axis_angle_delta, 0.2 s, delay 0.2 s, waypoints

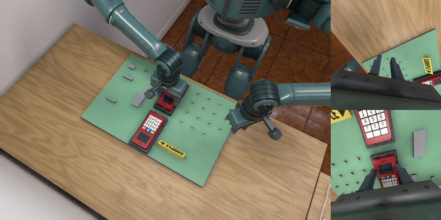R 409 -58 55, 0 1 -100, 0 -100 -1, 58. L 419 203 114, 0 0 -100, 77 -64 0, 26. Base. Camera 791 139 838, -39 -21 -90, -49 87 1

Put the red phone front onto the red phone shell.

right position: 0.0 -0.1 -0.4; rotation: -0.71 0.09 -0.70 0.3; gripper: 5.5
base: 0.0 0.0 0.0
